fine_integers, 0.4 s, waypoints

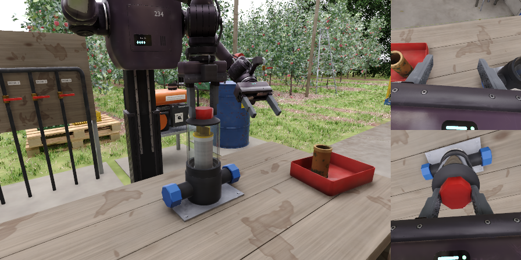R 547 -5 248, 1 0 -100, 5 100 0, 48. L 531 222 218, 82 -15 -56, -18 -98 0, 76. Base. Camera 1039 -282 362, -85 44 -28, 46 89 -2
54689,-513,24759,734,31305,44,4842,53104,22159,21775,26927,-2422,14306,7564,0,0,0

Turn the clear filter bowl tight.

54411,-555,24788,1483,31310,35,7433,52964,22179,21769,26928,-2423,14314,7563,-20,-9,-10
